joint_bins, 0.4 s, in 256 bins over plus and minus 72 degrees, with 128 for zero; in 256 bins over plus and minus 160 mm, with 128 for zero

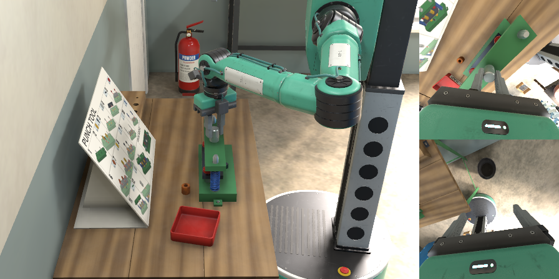R joints 112 54 -92 118 -71 98 -115, 478 -241 336, 0 0 -100, 0 -100 0, 110. L joints 28 90 -34 129 86 -86 -12, 390 433 153, 0 0 -100, -78 -63 0, 26. Torso joints 653. Base. Camera 233 1751 962, 11 -84 -53, -99 -14 2

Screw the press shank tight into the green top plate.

128 128 128 128 128 128 128 255 127 128 129 128 128 128 37 0 128 128 128 128
